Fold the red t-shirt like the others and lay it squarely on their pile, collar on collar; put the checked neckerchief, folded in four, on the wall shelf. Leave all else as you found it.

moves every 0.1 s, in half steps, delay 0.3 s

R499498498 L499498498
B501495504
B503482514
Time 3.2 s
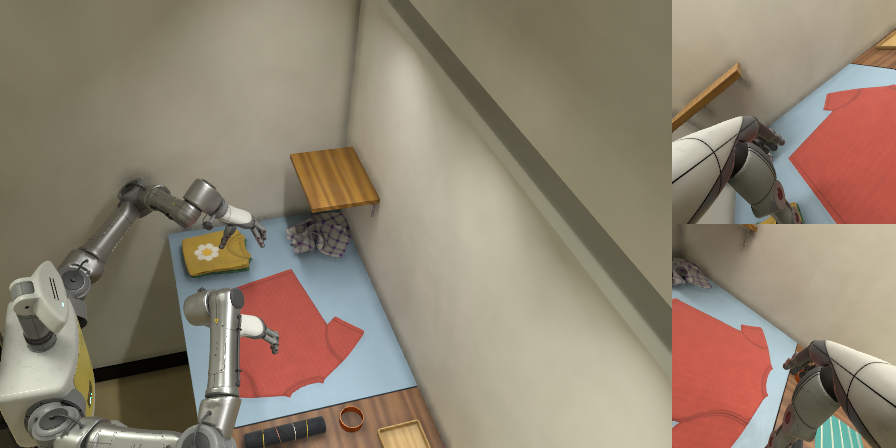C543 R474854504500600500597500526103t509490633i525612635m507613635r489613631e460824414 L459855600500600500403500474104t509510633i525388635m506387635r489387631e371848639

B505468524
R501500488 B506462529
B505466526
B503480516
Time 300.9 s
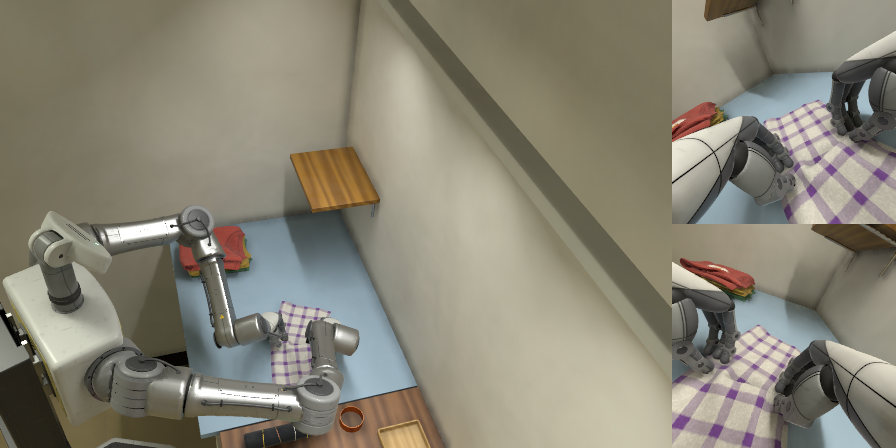C543 R522904546476597506503495600005t518544632i524564634m506566634r489564631e516818441 L491905548521598501489504401010t517460633i525435635m506433634r489436631e425822583

Rt499497501 Lt500501500
Rm500500501r500498500
hold
Lt500501500i500499500
R496502500500500500500t499495500i500502500m500502500r499503501 Lt499503500i500498500m500498500r500497501
Ri500501500r499505500 Lr500495501
R497502497t498491501i500504501m500506501r500511500 Lt499507501i500494501m500494501r500491500
R497502497501500502500t499494501i500502500m500503501r500506500 L498498501t499504501i500497501m500497501r500494500
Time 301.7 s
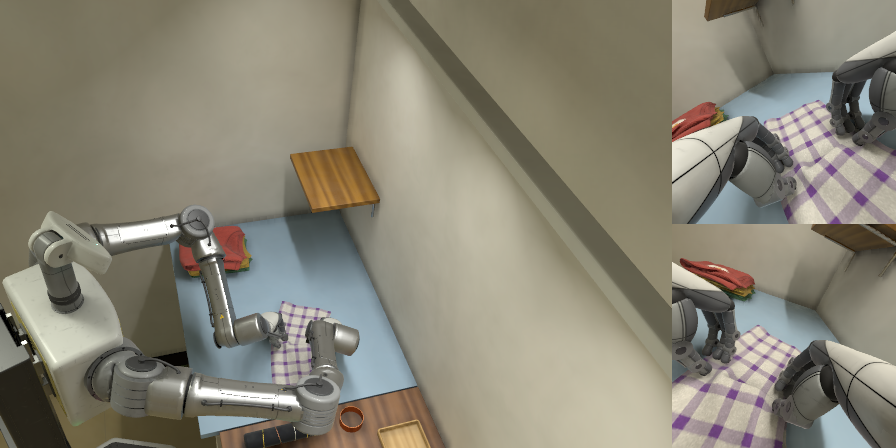C543 R522904546476597506504495600010t517539634i525566635m506565635r489561631e516818441 L491904548521598501489504401014t516464634i524433635m506433635r489437631e425822583

Rt498490501i500504500m500507501r500508500 Lt499507500i500495500m500494501r500490500
R497502499500500500500i500501500m500504501r500502500 Lt499504501i501500500m500497501r500497500
Rt498488501i500504500m500508500r500505500 L498498501502500499500t499507500i500496499m500493500r500495500
R497502497502500499500i500502500m500506501r500502501 Lt499504500i500499500m500496500r500500501
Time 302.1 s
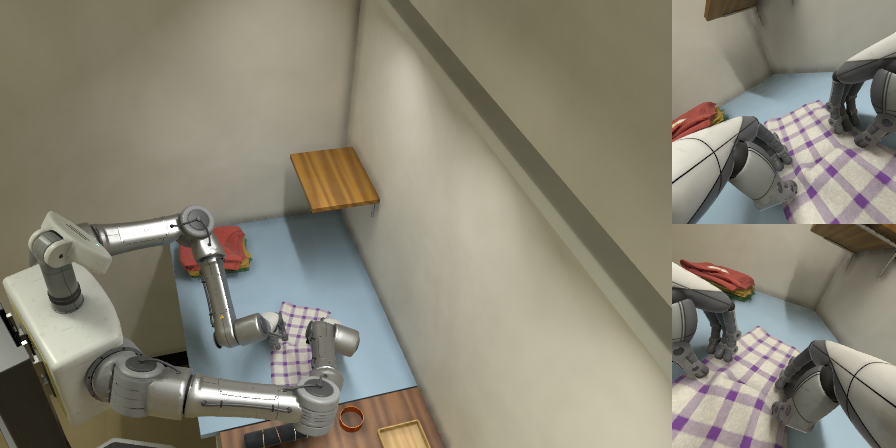C543 R521904546475597507504494600017t516535633i525570635m506569635r489570631e516819441 L491904548521598501489504401024t515469634i524428636m506429635r489429631e425822583

Rt498487501i500505500m501509500r500505500 Lt499507500i500496500m500493500r500497500
R497504497500500500500t497484501i500507500m500507500r500507500 Lt498510499i500494500m500494500r500494500
Rt497481501i500509500m500506500r500509500 Lt498512499i500492500m500494500r500492500
Rt497482500 Lt498510499m500497500r500494500
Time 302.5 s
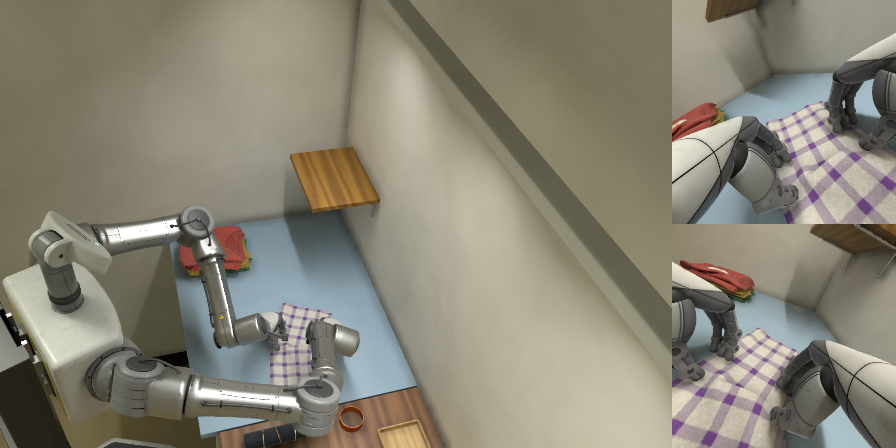C543 R522904546475597508504493600029t515529633i525573635m506576636r489574631e516819440 L492904548521598502489504401033t515474634i525426635m506424635r489425632e426822583

Rm500501500r500503500 Lt499506500
Rt498490500m500501500r500501500 Lt499504500i500497500m500498500r500497500
Rt499491500i500503500m500502500r500503500 Li500497500m500497500
R497506497498500501500t499491500i500504500m500504500r500504500 Lt499503500i500496500m500497500r500497500
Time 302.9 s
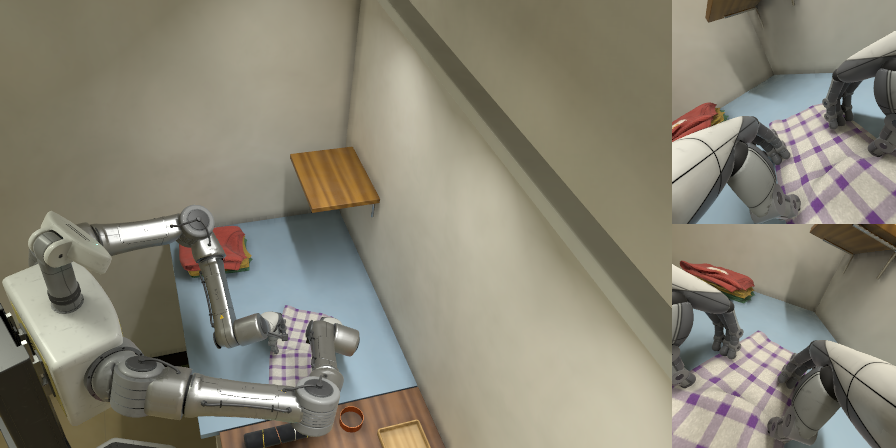C543 R522904546475597507504493600052t513514634i525582635m506583636r489583631e516819441 L491904548521598502489504401052t513486633i525418635m507418635r489417631e426822583

Rt499492500i500505500m500504500r500504500 L497500499498500501500t499503500i500496500m500496500r500496500
Rm500504500r500503500
R495506498t499493500i500504500m500504500r500504500 Lt499504500i500496500m500496500r500496500
R495506498499500498500i500504500m500504500r500504500 L498498501
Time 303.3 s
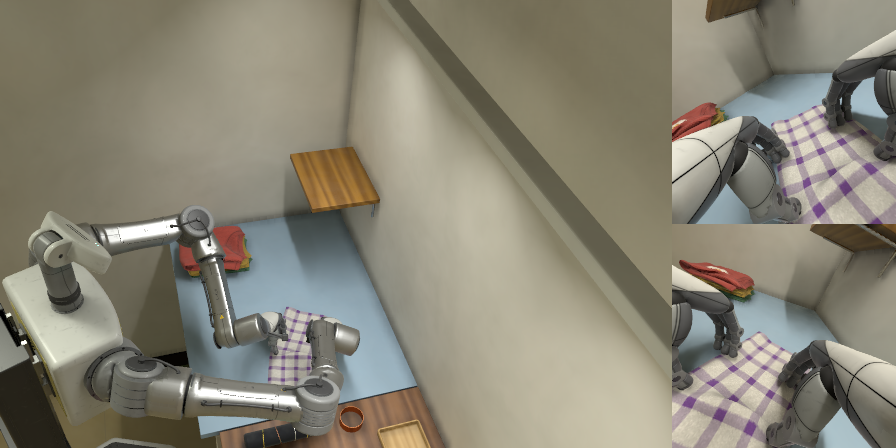C543 R522904546475597506504495600061t512509634i525586635m507586635r488587631e516818441 L492904548521598502489504401059t512489633i525414635m507414635r489414631e426822583

Rt499493499i500505500m500504500r500505500 L498498501499500498500t499505500i500495500m500495500r500495500
R495506498500500500500m500504500r500504500 Lt500503501i500498500m500498500r500498500
Rt499494499i500504500m500505500r500505500 Lt500503500i500496500m500495500r500495500
R497504497500498500500t499494500i500504500m500504500r500504500 Lt500500501i500498500m500498500r500498500
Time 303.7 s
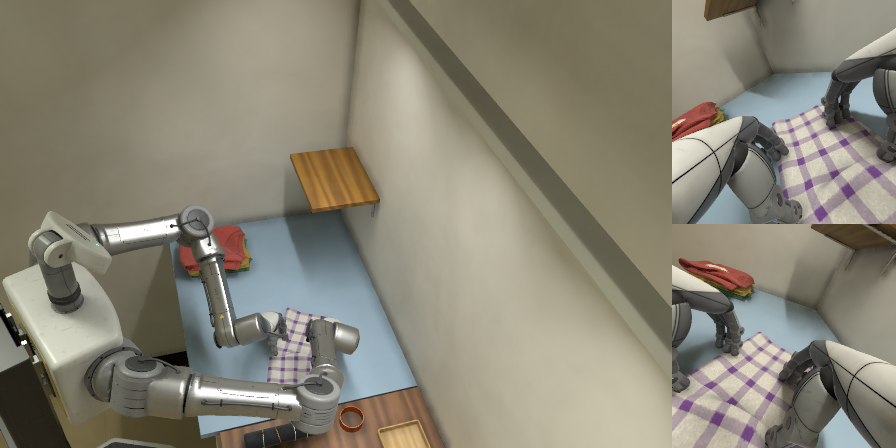C543 R522904546475597505504496600070t511505634i525591636m507591635r488591631e516818442 L492904548521598501489503401067t512492633i525409635m507410635r489409631e425822583

Rt499494500i500505500m500504500r500505500 Lt500503500i500495500m500495500r500494500
Rt499495500m500504500 L498500501498500501500t500501500i500497500m500498500r500498500
R496502500t499494500i500504500m500505500r500504500 L498498501t499505500i500495500m500495500r500495500
R496500500t499495500i500503500r500503500 L498496501500500500500i500497500m500497500r500498500
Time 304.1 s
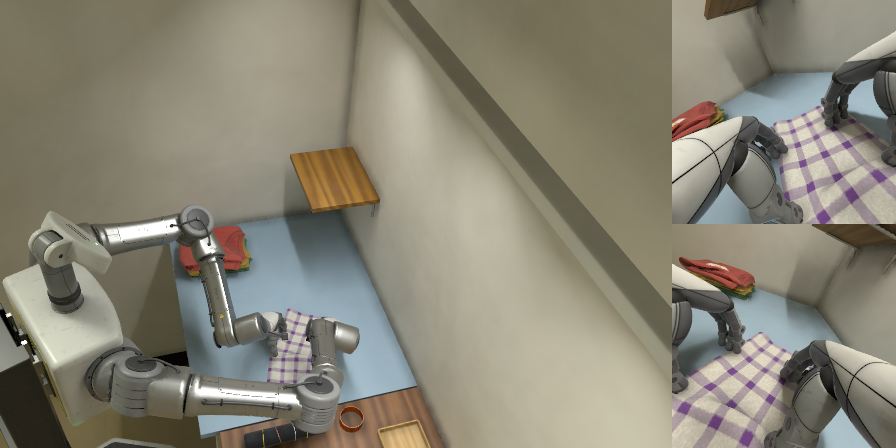C543 R522904546475597504503497600078t510501633i525596636m507596635r488596631e516818442 L492904548521598501489503401072t511494634i525406635m507406635r489405631e425822583

R495498498t499495500i500505500m500504500r500505500 Lt499505500i500495500m500494500r500495500
R495496498m500504500 L497494499t500501500i500497500m500497500r500497500
R496494500t499496500i500505500m500505500r500505500 L496492500t500503500i500495500m500495500r500494500
R497492499i500504500m500504500r500504500 L496492502r500497500
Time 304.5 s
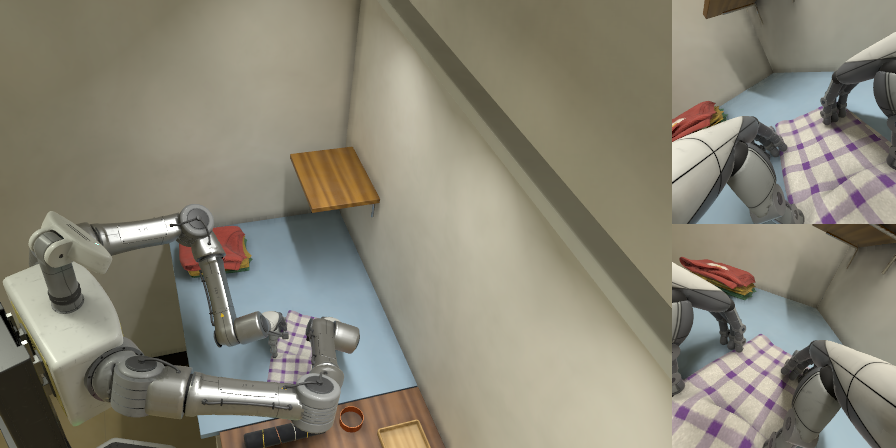C543 R522904546475597504503497600088t510495633i525600636m507601635r488601631e516818442 L492904548521598500489502401082t510499634i525401636m507401635r488401632e425822584

R497492499t499496499i500505500m500505500r500505500 L498494501t499505500i500494500m500494500r500494500
R496492502t500501500 L497494499t499504500m500495500r500495500
R496494502t500503501 Li500497500
hold
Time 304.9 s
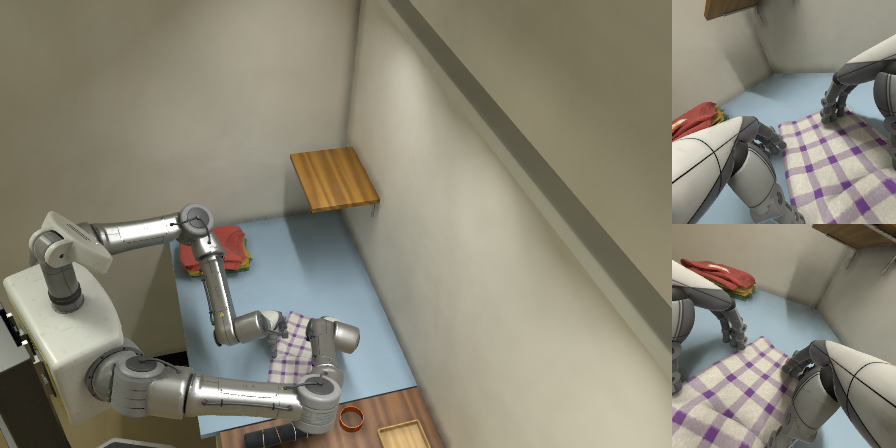C543 R521903546475597504503496600100t509491633i525607636m507607636r488607631e516817441 L492903548521598500489502401092t510503634i525394636m507395635r488395632e425821584

hold
Rt500501500
R497496499i500498500m500498500r500498500
R498492496t500501500i500499500m499500500r500497500 L498496496
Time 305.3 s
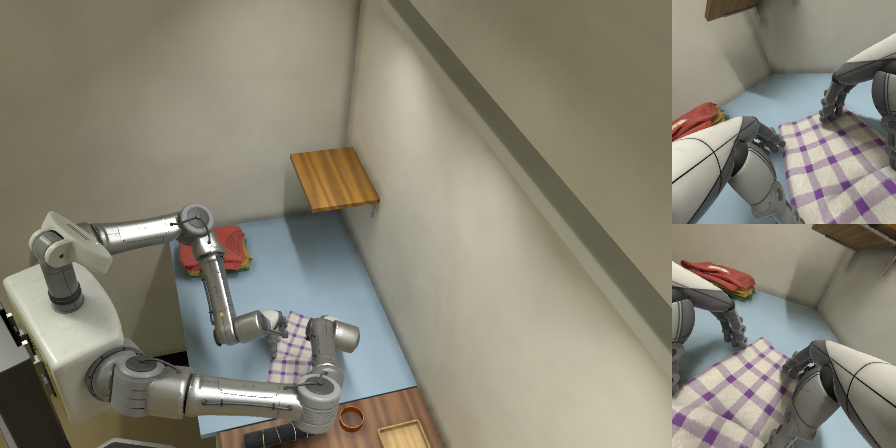C543 R521903546475597504503496600099t509493634i525609636m507609636r488609631e516817441 L491903548521598500489503401099t509506634i525391636m507392635r488391632e425821584

R498488495t500507502i500496501m500498500r500495500 L498494490502500499500t500501500
R497486493t500501500i500499500r500499500 L499494487501500497500
R497488493t500502500i500496500m500496500r500497500 L500494485501500497500
R497492493t500500499i500498499m500495500r500496500 L500494485501500497500
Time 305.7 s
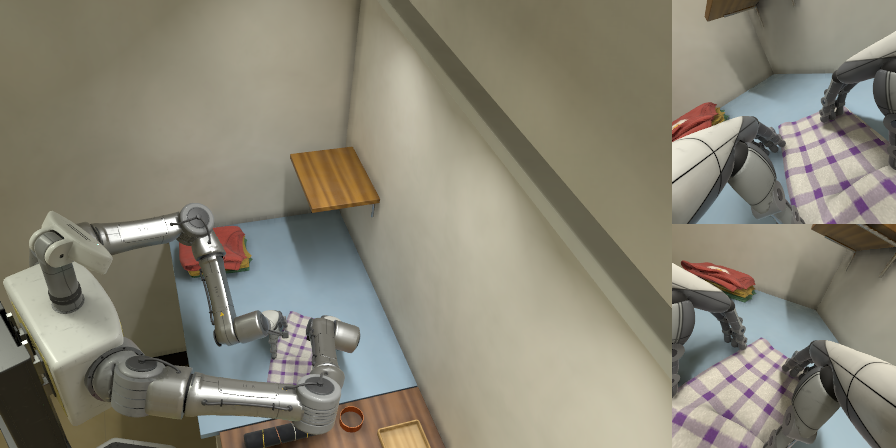C543 R522902546475597504503496600097t509494634i525608636m506608636r488607631e516817441 L492902547521598500489503401099t509506634i525391636m507392635r488391632e425821584

R496496491t501504499i500497500 L500494485503500497500i500499500m500499500r500499500
R497498488t501506499i500496500m500495500r500495500e500494496 L500494485
R498498486t501508500i500496500m500495500r500495500 L500494485501500497500e510494487
R497498484499500498500t501503500i500497500m500495500r500495500 L501496487503500497500e508496488
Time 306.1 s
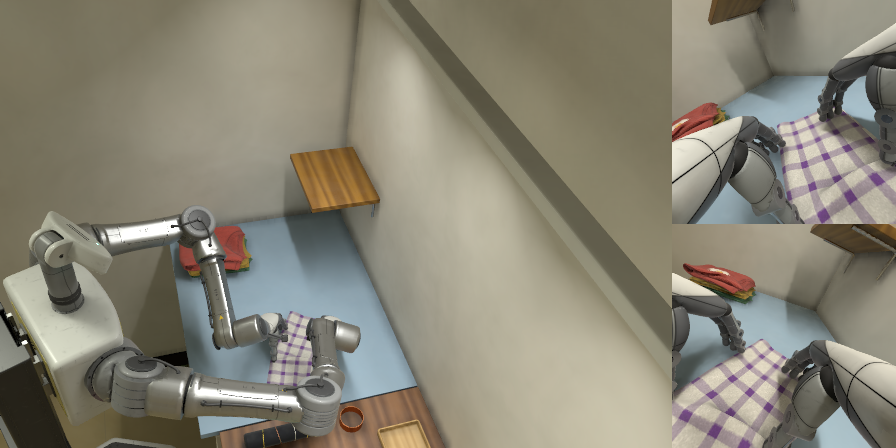C543 R522900544475597504503496600089t510498635i525603636m506603635r488602631e516815439 L492901544523597501490504401100t509507634i525391636m507391635r488391632e426821582

R497498484t501503500i500496500m500495500r500495500 L499496487t500501500m500499500
R497498484t500503500i500496500m500495500r500496500 L497498488501500497500
R498498481t501505500i500495500m500495500r500495500 L498498490503500497500i500499500r500499500
R496500482499500498500i500496500m500495500r500495500 L499498492503500497500
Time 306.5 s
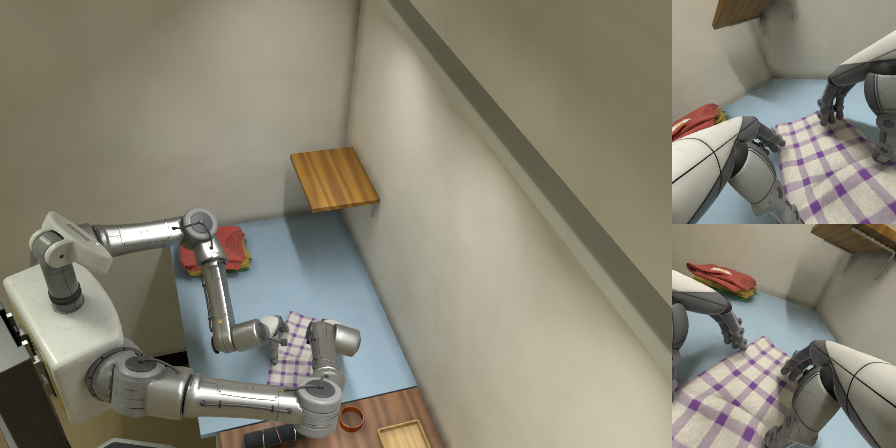C543 R522900541476597504503496600078t511504634i525599636m506598635r488597631e517814437 L493901541525597503490506401101t509507634i525390636m507391635r488390632e428821579

R497500484t501504500i500495500m500495500r500495500 L499498494503500497500
R497500484t501503500m500495500r500496500
R498500486t501505500i500495500m500495500r500495500 L497500497
R497500488i500496500m500495500r500495500 L496502500
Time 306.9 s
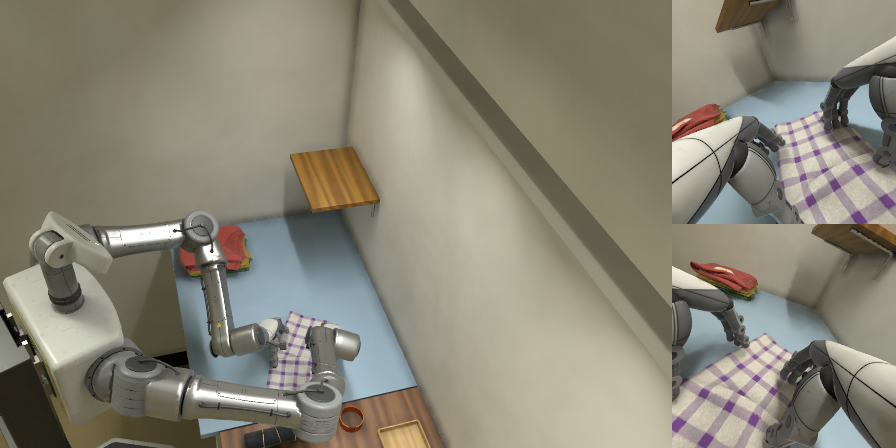C543 R522900537477597504503497600067t512509634i525593636m506591636r488590631e517813434 L493900539527596505490508401102t509508634i525389635m507390635r488389632e429822577

R497500493499500498500t501504500i500496500m500495500r500495500 L496504500
R496500495t501504500i500495500m500496500 L497506499
R497502497t501504500i500495500 L497506499
R497506499t501504500i500496500 L498506501
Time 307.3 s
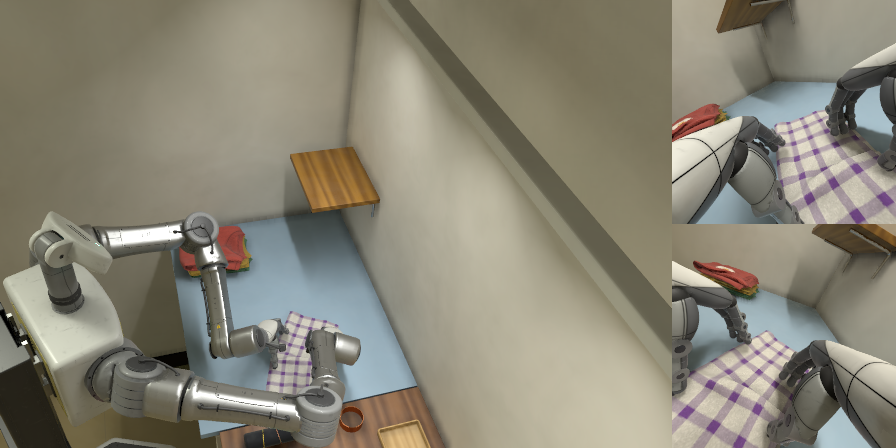C543 R522901534477597504503497600056t513514634i525588636m506585636r488585631e516813431 L493901539527596506490509401102t509508634i525389635m507390635r488389632e429822577

R496512502t500505499i500497499m500498499r500497500 L498506501
R496514502t501511499i500494499m500495499r500494500 L498506501
R496516500t500501500i500499500m500499500r500499500 L498504501
Rm500502501r500503500
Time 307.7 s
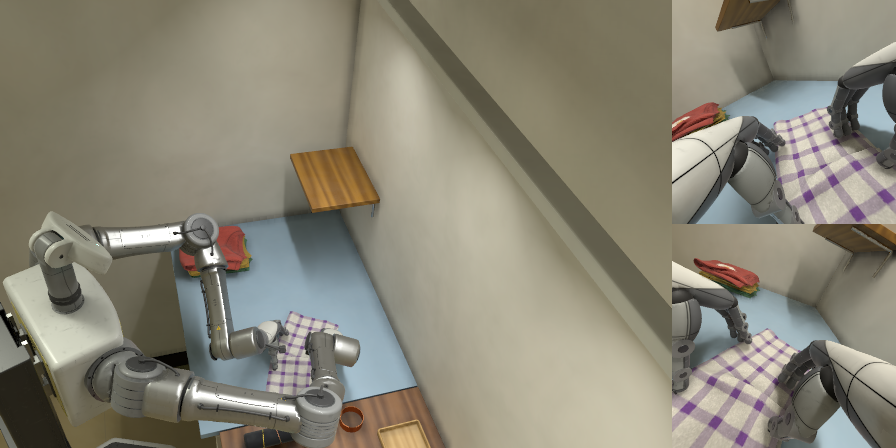C543 R522902534477597504503497600047t513518634i525583636m506582636r488582631e516813431 L493903539527596505490509401102t509508634i525389635m507390635r488389632e429823576

Rt499495501
Rt499496500i500501500r500504500
R497504499t499496500i500501500m500502500r500503500
Rm500502500
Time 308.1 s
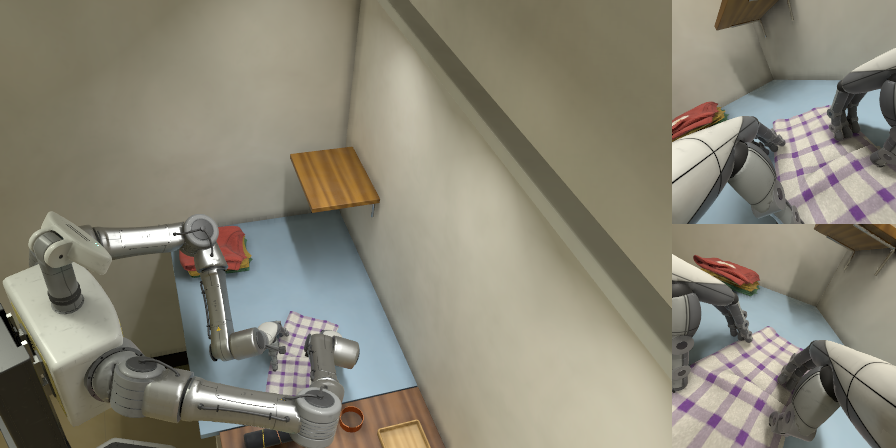C543 R522904534478597504503497600041t514523634i525581635m506580635r489580631e516815431 L493903539527596505490508401102t509508634i525389635m507390635r488389632e429824576

Rt499496501
Rm500502501
Rt499494501i500502500m500504501r500503501
R496504500
R496504502t499494500m500504500r500501500
R497506503500498500500t499492500i500503500m500505500r500503500
R497506503t499494500i500502500m500503500r500502500
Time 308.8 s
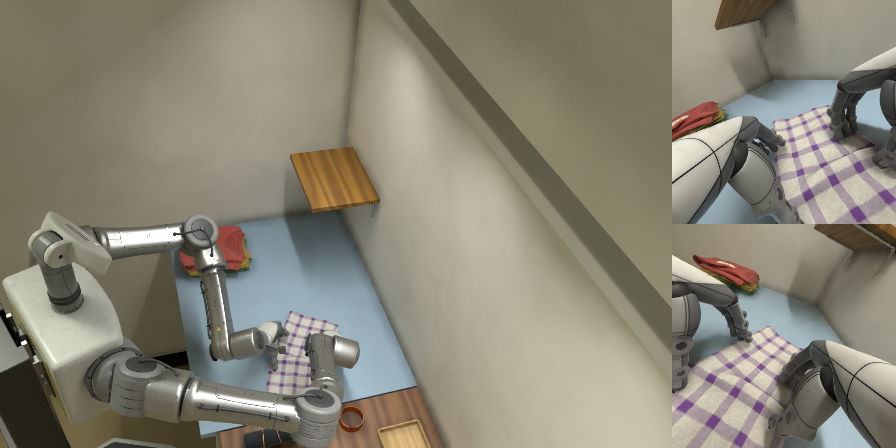C543 R522904534478597504503497600045t514520634i525582635m506582635r489584631e516815431 L493904539527596505490508401102t509508634i525389635m507390635r488389632e429824576

R496506502500498500500t499492500i500504500m500505500r500505500
R496506502502496499500
R495506502t499492500i500504500m500505500r500505500
R495506502500498500500m500502500r500502500
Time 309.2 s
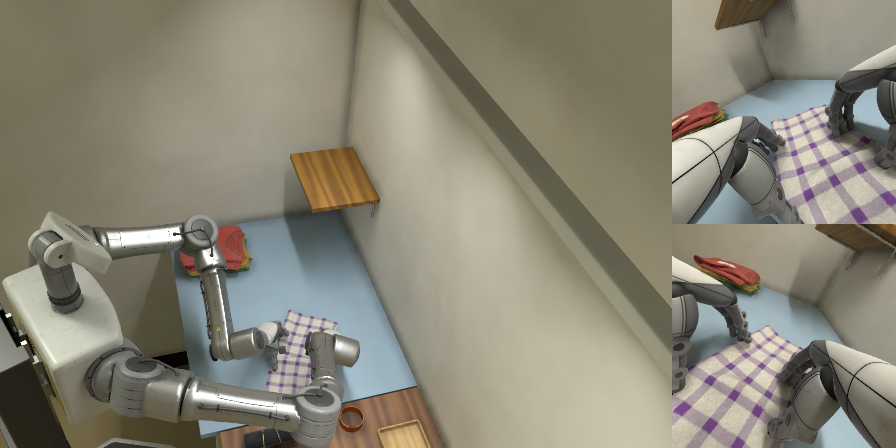C543 R522904535478597503502497600054t513515634i525585635m506587635r489587632e516815432 L493904539527596505490508401102t509508634i525389635m507390635r488389632e429824576

R496506502t499492499i500503500m500501500r500502500
R496506502501498502500i500503500
R495506502503496501500t499493499i500504500m500502500r500503500
R495504502t499494500i500504500m500504500r500504500
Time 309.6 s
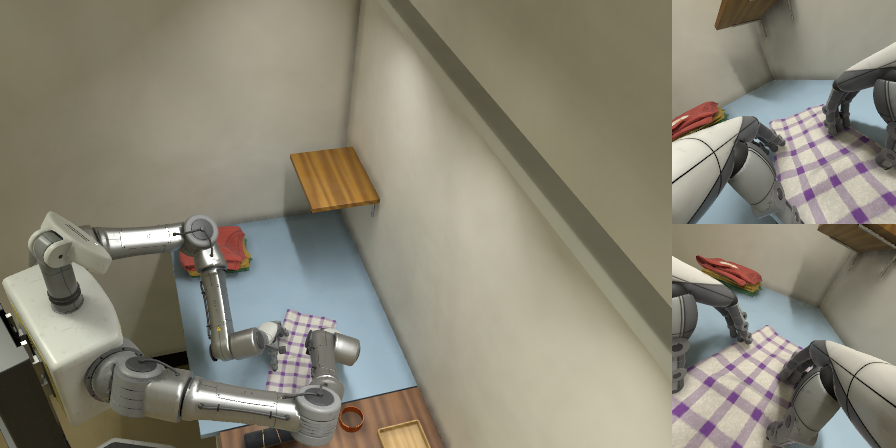C543 R522904536478597503500497600064t512510634i525589635m507592635r489591631e516816434 L493904539527596505490508401102t509508634i525389635m507390635r488389632e429824576

R496504502500498500500t499494500i500503500m500505500r500505500
R497504503500498500500i500503500r500505500
R497504503t499495500i500503500m500503500r500504500
R496504502502498499500r500504500
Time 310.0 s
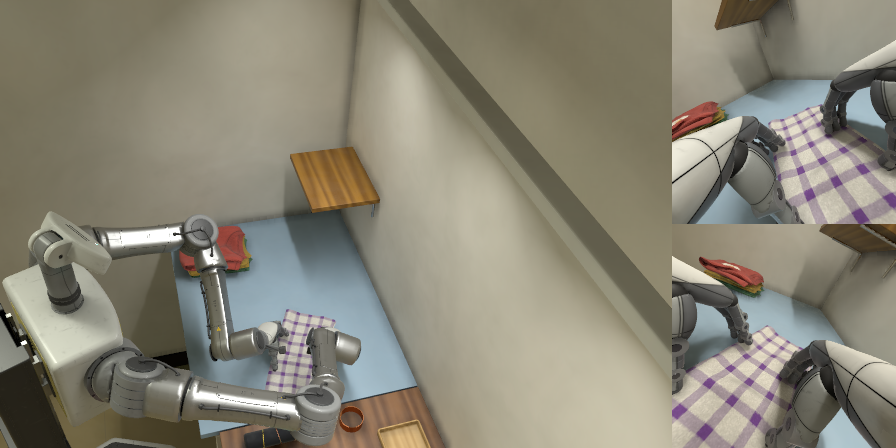C543 R522904537478597503499497600072t511505633i525593635m507593635r489594631e516817434 L493904539527596505490508401102t509508634i525389635m507390635r488389632e429824576

Rt500498500
Rr500501500
R496504500501498502500t500505501i500498500m500499500r500496500
Rt500510501i500495500m500497500r500492500
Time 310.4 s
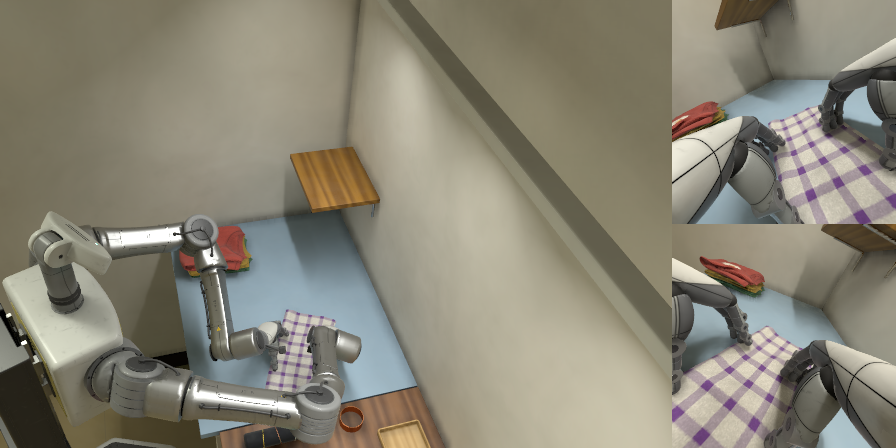C543 R522904538478598502497497600080t510501633i525597635m507597635r489599631e516817435 L493904539527596505490508401102t509508634i525389635m507390635r488389632e429824576

Rt501512501i500494500
Rt501512500m500497500r500495500
Rt500507500m500497500r500496500
R496506500t500505500i500498500m500497500r500495500
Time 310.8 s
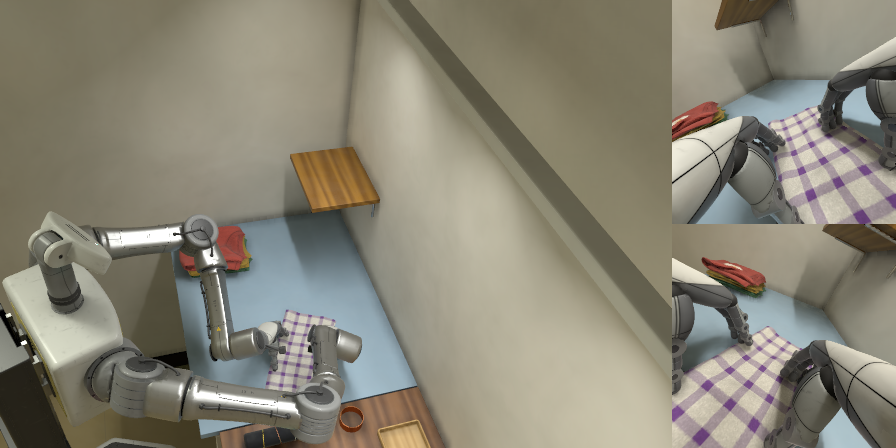C543 R522904538477597502497497600075t511503634i525594635m507595635r489594631e516817436 L493904539527596505490508401102t509508634i525389635m507390635r488389632e429824576

Rt500503500m500496500r500494500
hold
Ri500499500r500497500
Rm500499500r500497500
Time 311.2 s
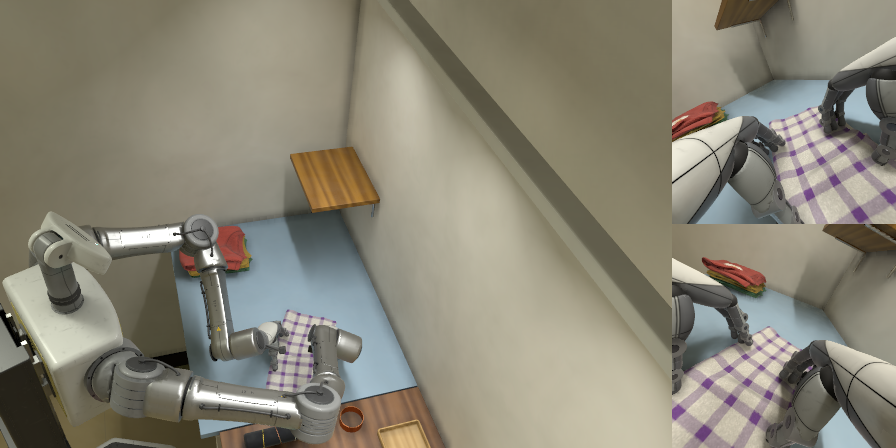C543 R522904538477597502497497600065t512509634i525590635m507592635r489589631e516817436 L493904539527596505490508401102t509508634i525389635m507390635r488389632e429824576

Rt500502500
R496500500 L498496501
R496494500 L498492501
R497488499i500499500m500499500 L497490499
R497484499r500499500 L496490500t500501500m500499500
R495488498500504500500t500499500i500501500m500501500r500502500 L497492499499500498500
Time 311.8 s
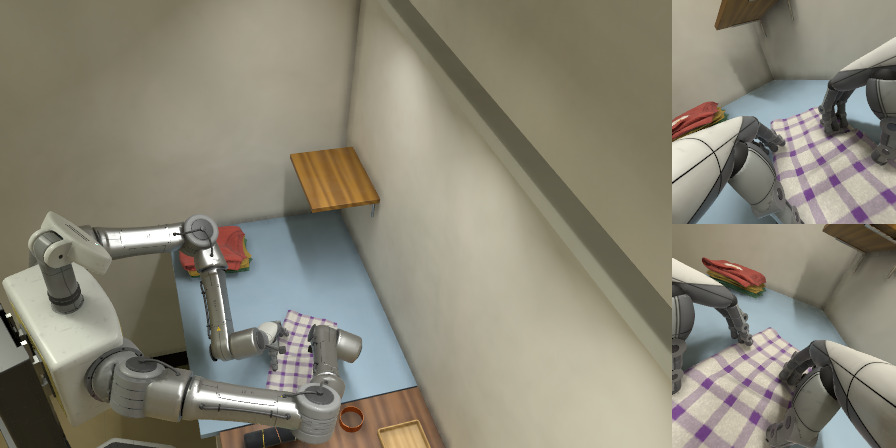C543 R522904538477597502496497600063t512510634i525589635m507589635r489585631e516817435 L493903539527596505490508401102t509508634i525389635m507390635r488389632e429824576

R495494498501508502500t500501500i500501500m500501500r500504500 Lr500499500
R498498496501510502500t500497500i500505500m500505500r500510500 L500498500497500499500
R498498496499510503500t500501500i500502500m500501500r500506500e501494502 L503500501497500499500i500499500m500499500
R498498496500512504500t499497500i500504500m500504500r500506500 L503500501497500499500
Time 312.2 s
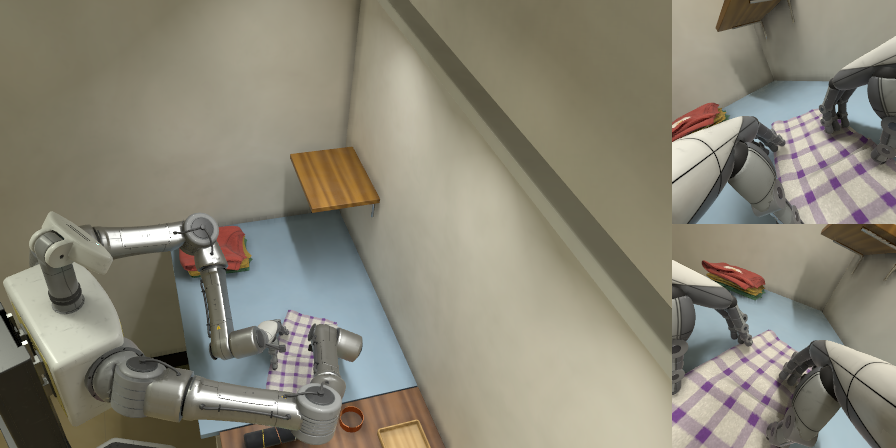C543 R522902537477597503498497600062t512511634i525589635m507589635r489585631e516816434 L493902539528596505490508401104t509509633i525389635m507389635r488389632e429823577

R498498495500512504500t500499500i500501500m500501500r500501500 L503498501496500500500t500501500r500499500
R497498493499512503500t499496500i500504500m500504500r500504500 L505498502495498498500
R498496495501512502500t500499500i500501500m500501500r500501500 L505498502m500499500
R498498495501512502500t499496500i500504500m500504500r500504500 L503498501497500499500
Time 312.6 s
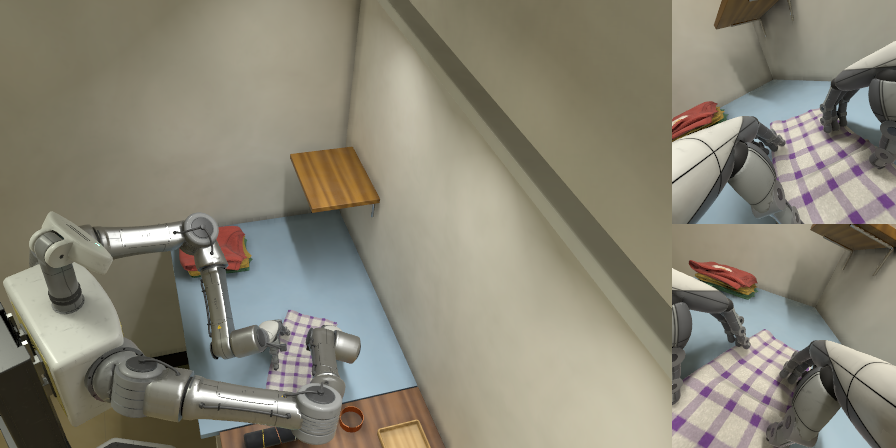C543 R522902537475597504506497600065t512510634i525592635m507592635r489592631e516814433 L494902539528596504490507401104t509509633i525390636m507389635r488388632e429823577

R498498495499512503500t500499500i500501500m500501500r500501500 L503498501497500499500i500498499
R497498497499510503500t499496500i500504500m500504500r500504500 L501500502497500499500e499496503
R496498500501508502500t499494500i500506500m500507500r500507500e501496506 L498500501497500499500
R496502500t498490500i500509500m500510500r500510500e501498506 L498500501
